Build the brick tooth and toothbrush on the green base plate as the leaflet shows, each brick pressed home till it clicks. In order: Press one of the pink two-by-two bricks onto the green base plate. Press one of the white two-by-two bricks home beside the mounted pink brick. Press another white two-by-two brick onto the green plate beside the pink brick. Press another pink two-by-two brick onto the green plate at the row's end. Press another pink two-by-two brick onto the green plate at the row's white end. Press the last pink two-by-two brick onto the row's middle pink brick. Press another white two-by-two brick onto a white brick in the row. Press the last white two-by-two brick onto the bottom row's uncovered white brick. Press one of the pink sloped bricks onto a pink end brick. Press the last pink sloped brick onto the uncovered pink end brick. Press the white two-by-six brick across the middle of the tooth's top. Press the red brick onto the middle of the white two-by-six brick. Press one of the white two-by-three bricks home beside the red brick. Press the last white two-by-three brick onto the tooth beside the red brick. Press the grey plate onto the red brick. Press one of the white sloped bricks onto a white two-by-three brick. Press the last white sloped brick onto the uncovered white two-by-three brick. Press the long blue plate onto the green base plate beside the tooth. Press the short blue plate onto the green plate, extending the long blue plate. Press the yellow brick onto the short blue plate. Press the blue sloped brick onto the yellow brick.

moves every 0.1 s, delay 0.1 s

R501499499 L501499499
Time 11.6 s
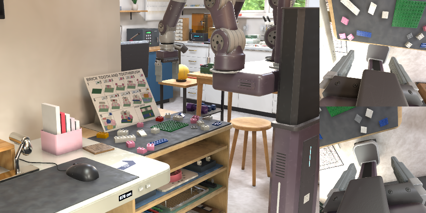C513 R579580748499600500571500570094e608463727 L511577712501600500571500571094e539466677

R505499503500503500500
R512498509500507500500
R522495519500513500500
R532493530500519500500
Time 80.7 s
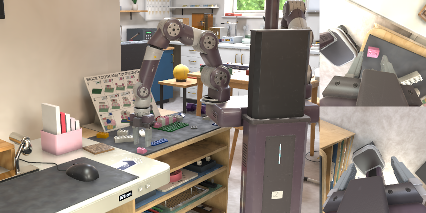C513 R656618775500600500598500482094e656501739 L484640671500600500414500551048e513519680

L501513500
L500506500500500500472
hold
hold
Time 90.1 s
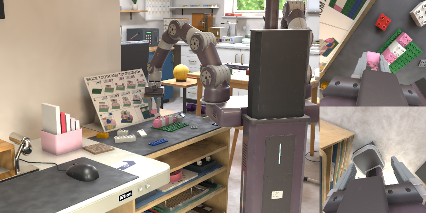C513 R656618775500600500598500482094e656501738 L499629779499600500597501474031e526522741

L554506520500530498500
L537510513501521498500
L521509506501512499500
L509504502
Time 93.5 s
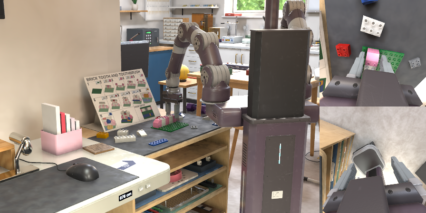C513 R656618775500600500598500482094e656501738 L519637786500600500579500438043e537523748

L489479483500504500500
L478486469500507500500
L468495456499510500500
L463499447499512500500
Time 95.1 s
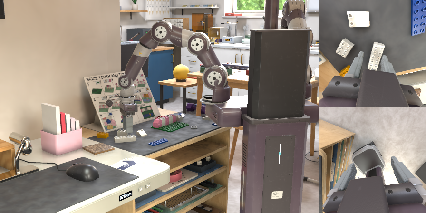C513 R656618775500600500598500482094e656501739 L465636712501600501530501405048e505523705

hold
hold
hold
hold
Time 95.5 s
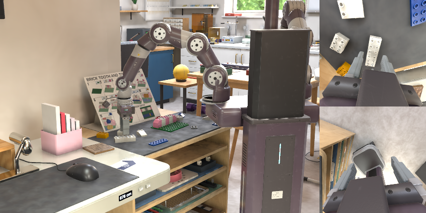C513 R656618775500600500598500482094e656501739 L463637709500600500528500404048e504524703

hold
hold
L501499501
hold
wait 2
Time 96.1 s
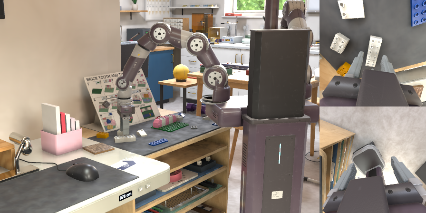C513 R656618775500600500598500482094e656501739 L463637710500600500528500404048e504524704

L501505499
L501511499500501499500
L501516500
L501518500
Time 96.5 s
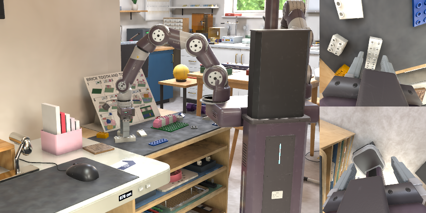C513 R656618775500600500598500482094e656501739 L463641709501600500527500404048e503526704

L501513500
L501506500500500501472
L501501500
hold
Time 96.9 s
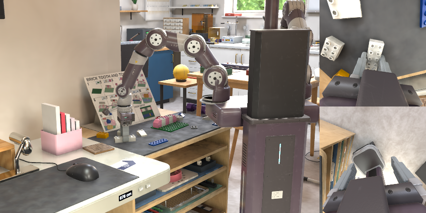C513 R656618775500600500598500482094e656501739 L463646710500600500527500404031e500530704

hold
L501498500500499500490
L503492503500499500490
L508484509500498500500
L517472521500494500500
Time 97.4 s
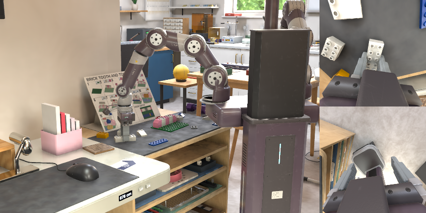C513 R656618775500600500598500482094e656501739 L463645710500600500528500404031e501529704

L525463534500490500500
L531466544500488499500
L535476549501487499500
L537487550501486499500
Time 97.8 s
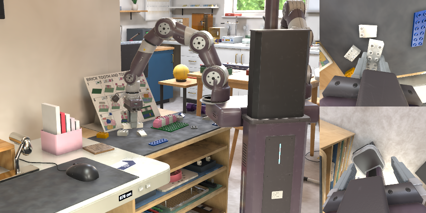C513 R656618775500600500598500482094e656501739 L475630726499600499542500409031e515516714

L538495551501486499500
L538499551501486499500
L537500551501485499500
L537500551501485499500
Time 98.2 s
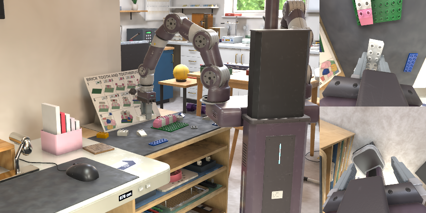C513 R656618775500600500598500482094e656501738 L488628745499600499558500419031e522514723

L537500551501486499500
L534503547502488499500
L529505540502489499500
L520504527501492499500
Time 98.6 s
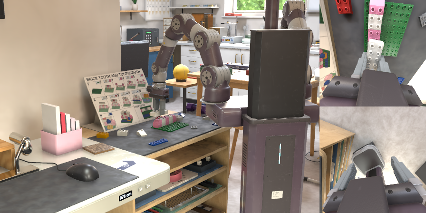C513 R656618775500600500598500482094e656501738 L504629766499600499574500432031e530516735

L511503514501496499500
L505501505
hold
hold
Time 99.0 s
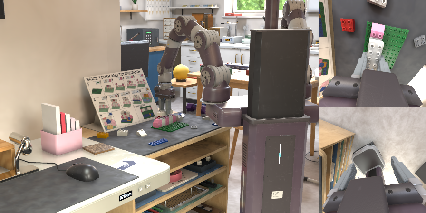C513 R656618775500600500598500482094e656501738 L510631774500600500579500438031e533518739

hold
L500500500
hold
L500502499
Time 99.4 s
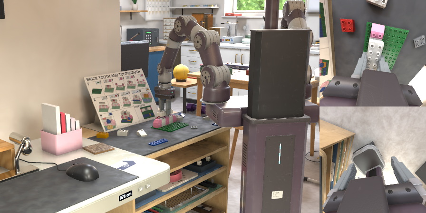C513 R656618775500600500598500482094e656501739 L510631774501600500579499438031e533518739

L501504499500499500500
L501504499
L500503499
L500503499
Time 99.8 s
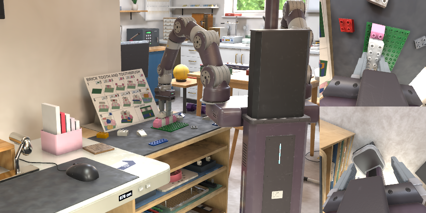C513 R656618775500600500598500482094e656501738 L510633774501600500579499439031e532519740

L500503500
L501505500
L501509500
L501513499
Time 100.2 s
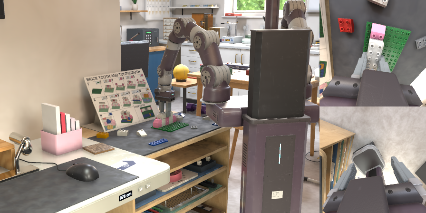C513 R656618775500600500598500482094e656501739 L510634774500600500579500439031e532520741

L501516499
L501516499
hold
L501507499
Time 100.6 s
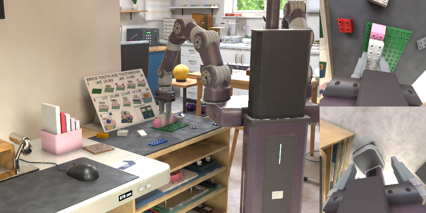C513 R657618775500600500598500482094e656501739 L510635774500600500579500439031e531521741

L501501499
L501500499
hold
L501499500
